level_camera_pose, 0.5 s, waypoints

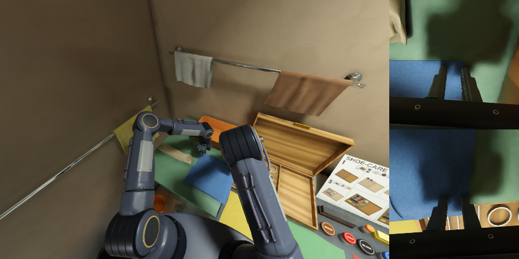R 226 723 384, 0 100 0, 50 0 87, 21. L 60 723 493, 0 100 0, 50 0 86, 21. Base. Head 15 45. Camera 737, 0 71 71, 100 0 0
R556681346500600500550500587021 L515681373500600500550500586021 B500500500 E500500

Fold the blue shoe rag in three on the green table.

R556682345500600500550500587009 L515682373500600500550500587009 E501500
